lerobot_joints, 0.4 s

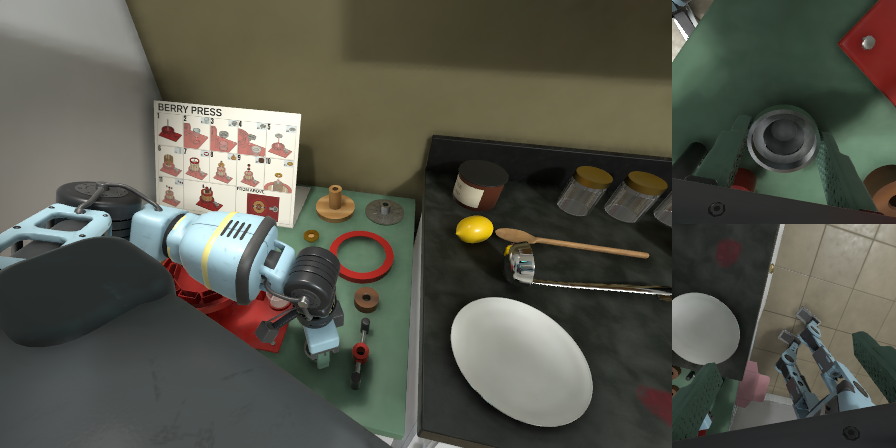R joints 130 57 -75 114 -61 115 -74, 349 -276 1261, 0 0 -100, -64 -76 -1, 110. L joints 73 53 -89 122 -119 79 31, 342 227 834, 0 0 -100, 64 77 0, 54. Torso joints 487. Base. Head 33 43. Camera 123 45 1415, 61 40 -68, 54 -84 0
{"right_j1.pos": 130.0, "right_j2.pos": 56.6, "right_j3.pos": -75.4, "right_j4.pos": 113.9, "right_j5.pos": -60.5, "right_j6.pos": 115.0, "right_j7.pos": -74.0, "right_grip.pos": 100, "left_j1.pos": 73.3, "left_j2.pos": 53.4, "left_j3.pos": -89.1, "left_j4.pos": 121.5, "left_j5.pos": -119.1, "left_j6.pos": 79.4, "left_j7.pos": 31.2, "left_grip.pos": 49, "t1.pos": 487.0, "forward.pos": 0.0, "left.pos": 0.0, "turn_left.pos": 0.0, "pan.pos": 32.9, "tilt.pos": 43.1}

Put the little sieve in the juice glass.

{"right_j1.pos": 130.0, "right_j2.pos": 56.6, "right_j3.pos": -75.5, "right_j4.pos": 113.9, "right_j5.pos": -60.6, "right_j6.pos": 115.0, "right_j7.pos": -74.0, "right_grip.pos": 100, "left_j1.pos": 77.6, "left_j2.pos": 63.5, "left_j3.pos": -84.7, "left_j4.pos": 120.8, "left_j5.pos": -110.2, "left_j6.pos": 80.1, "left_j7.pos": 19.0, "left_grip.pos": 40, "t1.pos": 487.0, "forward.pos": 0.1, "left.pos": -0.1, "turn_left.pos": 0.0, "pan.pos": 32.9, "tilt.pos": 43.1}
